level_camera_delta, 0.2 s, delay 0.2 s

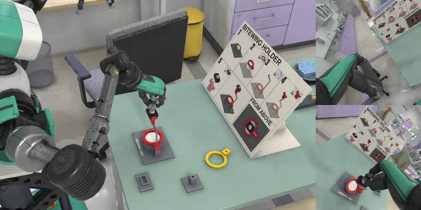R -17 772 863, 2 100 0, 94 -1 35, 0, tips 15 41 124, 23 48 125, 6 48 124, -10 41 61, -22 40 56. L -219 620 1204, 0 100 0, -91 0 -41, 96, tips 15 12 123, 21 -106 124, 4 -106 125, -13 -107 122, -28 -104 102. Base. Camera 955, 0 67 75, 100 0 0

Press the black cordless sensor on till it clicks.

R506435468500500500533t500479501i501521501m500525501r499500503l500500502 L500500500 B500500500
